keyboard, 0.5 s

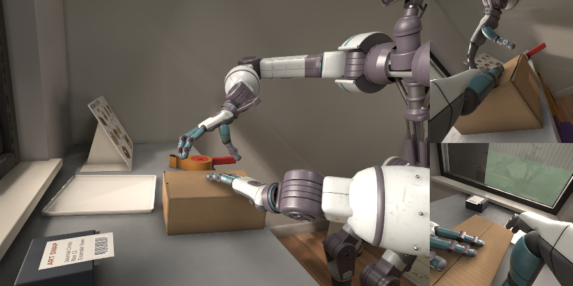R 8 253 785, 4 95 -32, -92 -9 -38, 119, tips 21 -36 139, 30 150 140, 6 150 141. L 83 361 634, -26 90 34, 55 43 -72, 36, tips 73 -128 92, 38 -178 119, 6 -190 125. Base. Camera 1177, 2 25 97, 100 -7 0

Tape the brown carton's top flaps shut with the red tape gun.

R> d10 f11 w77 i1 q20 j5 thumb 0 1 1 L> x15 thumb 0 -1 0 middle 0 1 2
